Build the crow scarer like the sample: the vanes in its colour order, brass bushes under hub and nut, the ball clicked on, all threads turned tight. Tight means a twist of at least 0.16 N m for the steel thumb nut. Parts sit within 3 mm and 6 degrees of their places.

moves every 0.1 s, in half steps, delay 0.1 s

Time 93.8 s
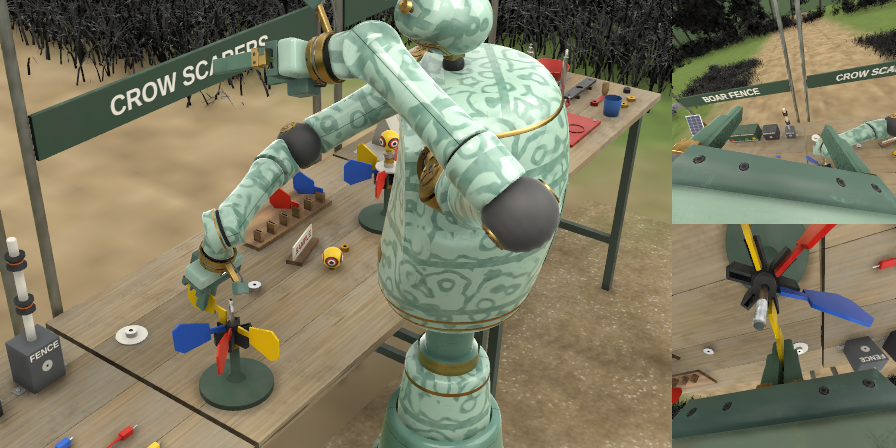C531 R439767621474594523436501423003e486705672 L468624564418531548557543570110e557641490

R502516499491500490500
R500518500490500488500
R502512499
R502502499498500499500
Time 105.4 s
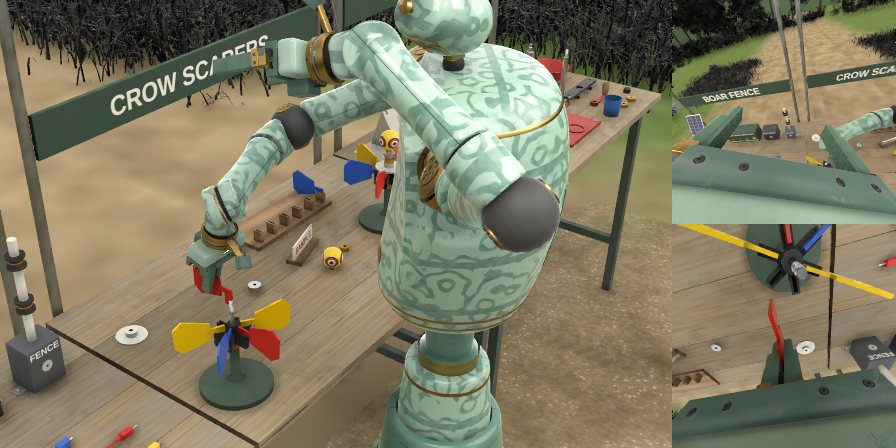C531 R441763626479596517438500422003e483701682 L468624563418531548557543570110e557641490

hold
R500500500
hold
R500498500502500501500
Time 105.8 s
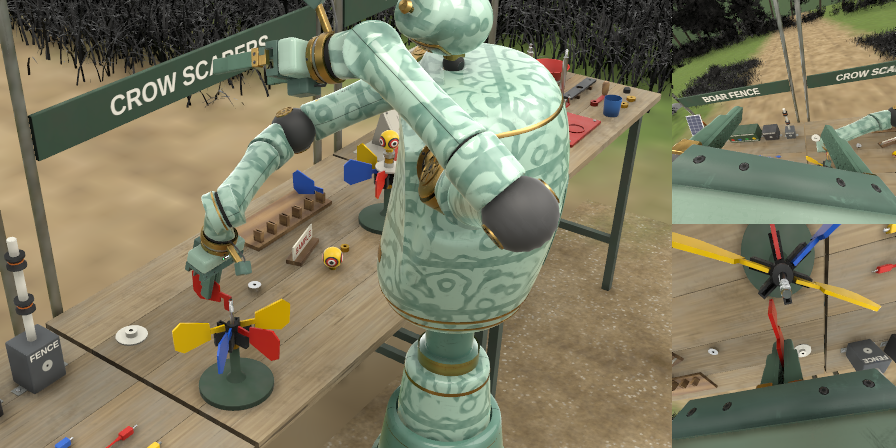C531 R441763624479596516438500421003e483701681 L468624564418531548557543570110e557641490

R496498493506500505500
R491500484506500507500
R491500482507500508500
R494500485507500508500
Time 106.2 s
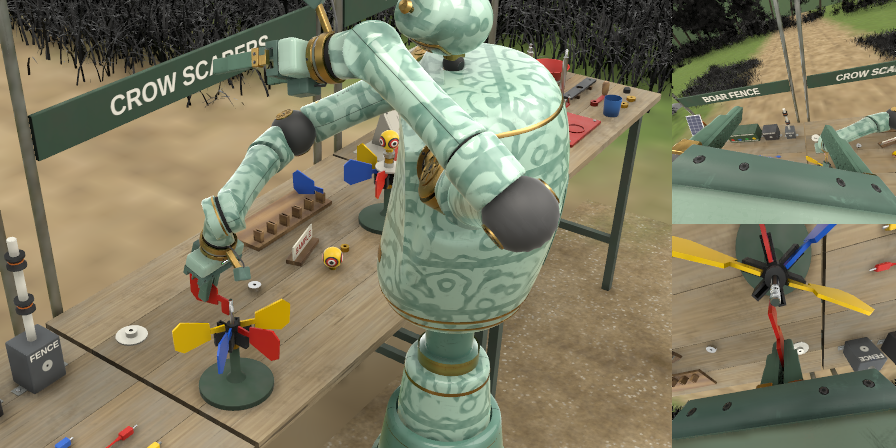C531 R440763622476595520438501422003e484700677 L468624564418531548557543570110e557641490

R495504491504500507500
R499510496502500506500
R501510502
R502504501
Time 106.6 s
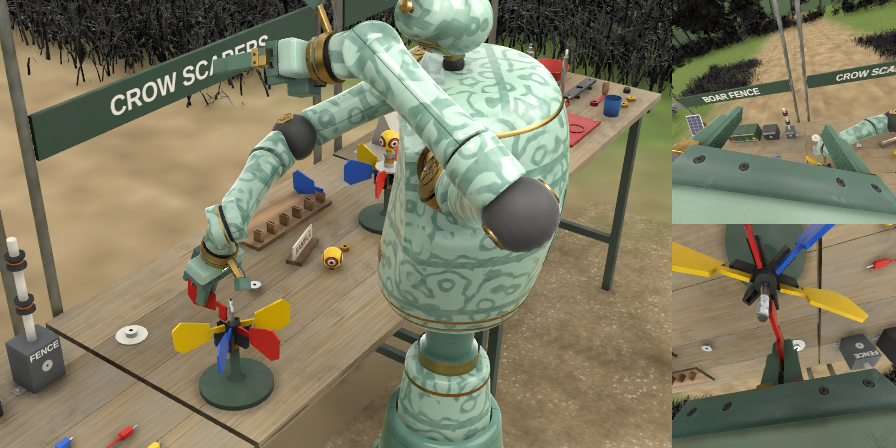C531 R439765620471593523438500422003e484701673 L468624564418531548557543570110e557641490

hold
hold
R500502500502500499500
R498506501504500501500
R500508500
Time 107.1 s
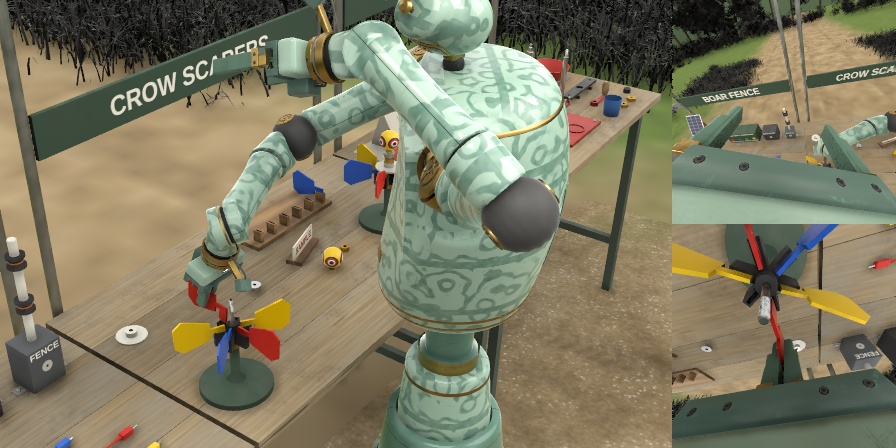C531 R439765620471593523438500422003e484701673 L468624564418531548557543570110e557641490

R502508499500500500500
R504510499497500497500
R504510499493500492500
R502514499491500490500
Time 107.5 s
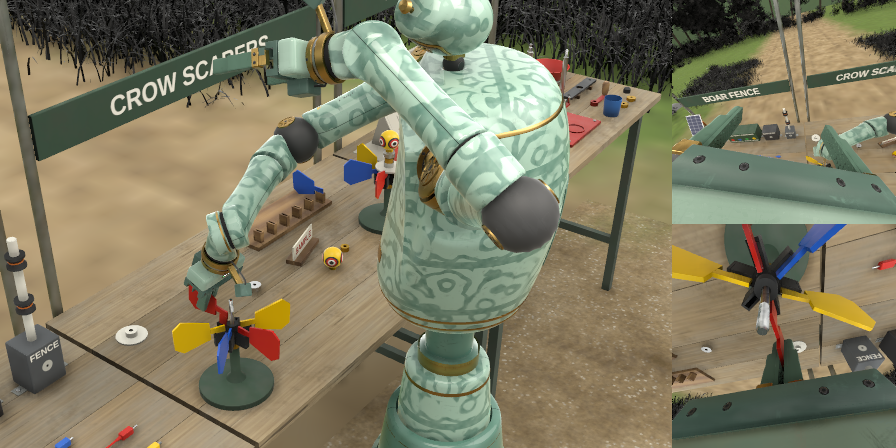C531 R439767620472593524438501422003e485702672 L468624564418531548557543570110e557641490

R500516500491500490500
R500510500494500493500
hold
hold
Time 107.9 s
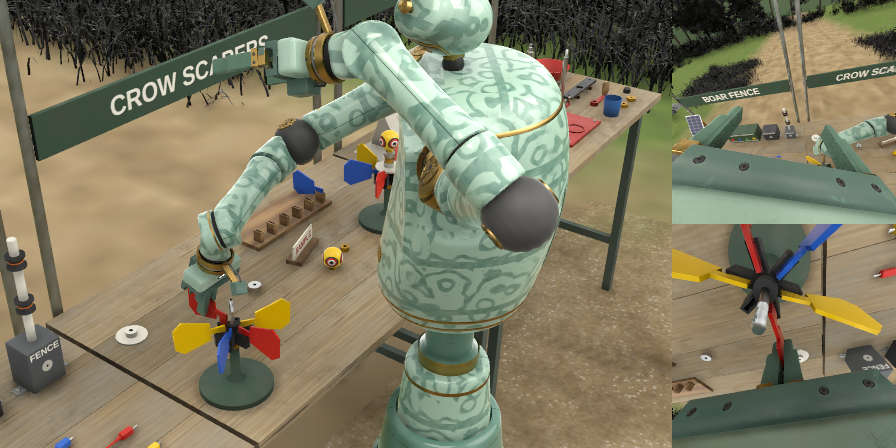C531 R439770621478596518438501422003e485703673 L468624564418531548557543570110e557641490

R502500499
R502502499
R500512500499500498500
R500520500497500497500
R500518500
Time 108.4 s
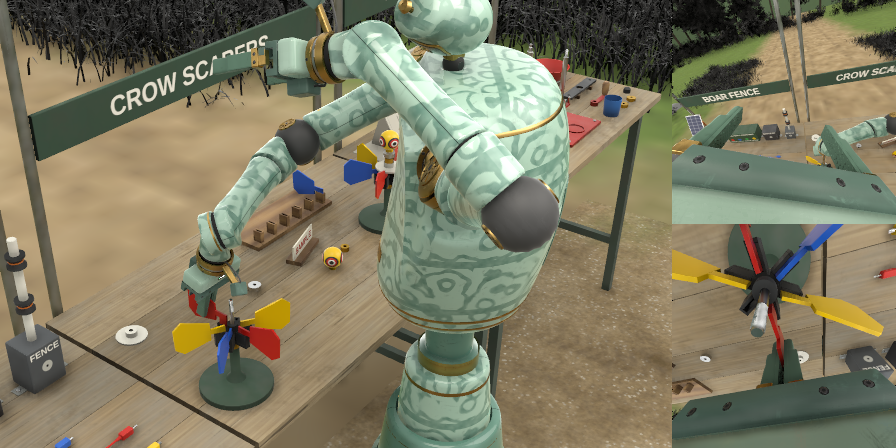C531 R439772621479596518438501422003e486704672 L468624564418531548557543570110e557641490

R500510500499498498510
R496504493500484500500
R491498484500470500500
R490498480500466500500
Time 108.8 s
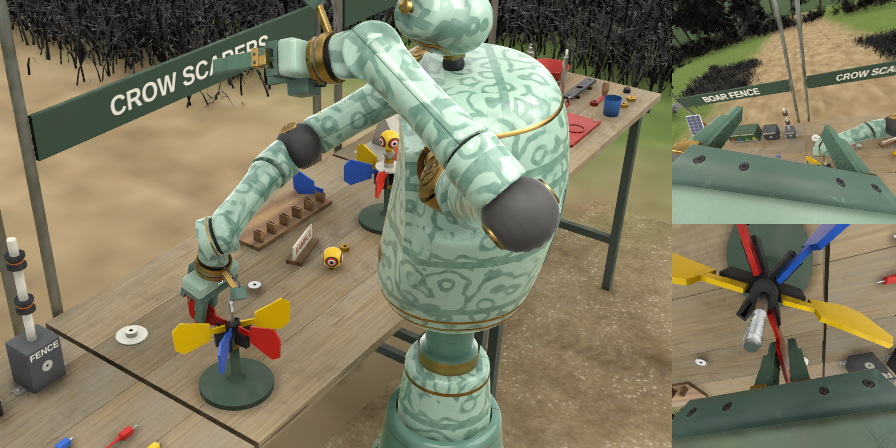C531 R438774619478596515445501417013e486705671 L468624564418531548557543570110e557641490

R489498478500464500500
R490498480500464500500
R491498478500464500500
R495500476500462500500
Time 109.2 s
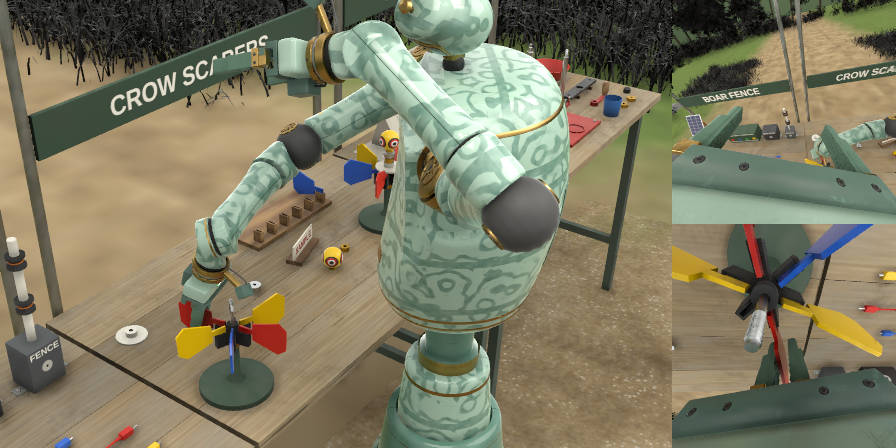C531 R436774615476596509469501405013e487705669 L468624564418531548557543570110e557641490

R497500476498462501500
R498498478498464501500
R500498477501464502500
R501498477501464502500
